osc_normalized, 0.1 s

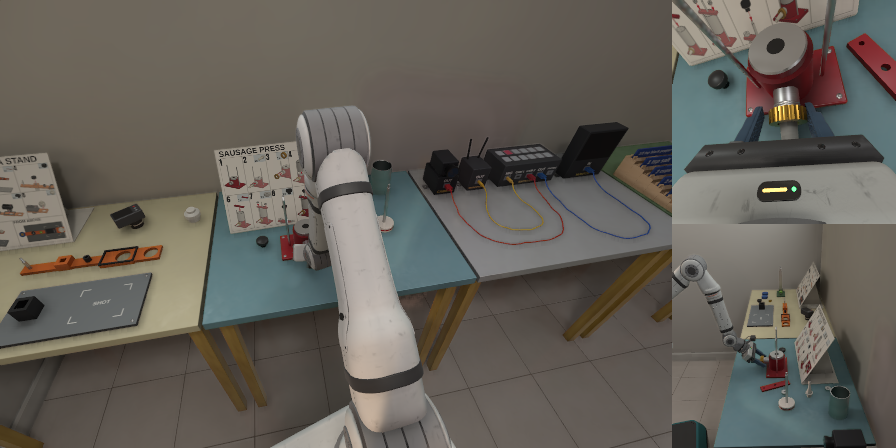R 640 -100 47, 71 -7 -70, -26 -95 -18, 59. Base. Camera -1 112 775, 66 -32 -67, -44 -90 0

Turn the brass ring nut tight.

[-0.005, -0.015, -0.034, 0.000, 0.000, 0.000, -0.05, 0.000, 0.000, 0.000]
